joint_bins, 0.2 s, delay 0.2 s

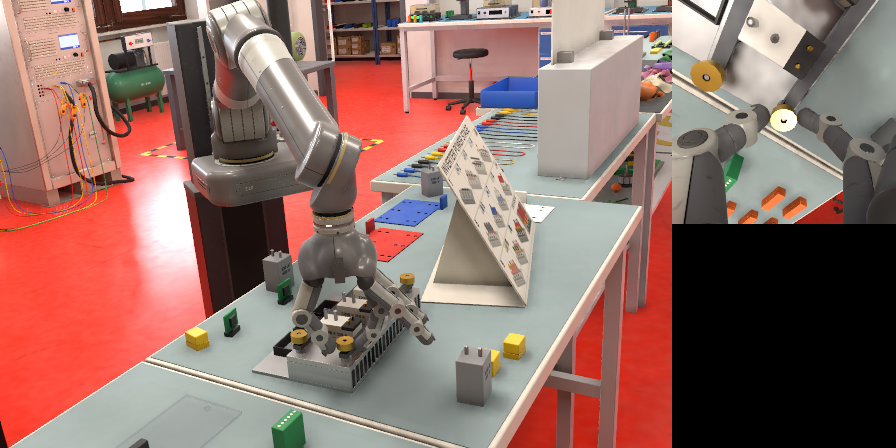R joints 15 54 15 66 -33 73 -88, 751 -81 81, 0 0 -100, 37 93 0, 27, tips 0 -27 176, 30 119 162, 0 24 178, -30 118 162. Torso joints 725. Base. Camera 1642 -448 606, -87 36 -34, 41 91 -8

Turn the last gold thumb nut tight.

121 126 114 129 142 125 196 9 128 135 126 128 123 132 128 116 123 128 123 133 128 128 128 128
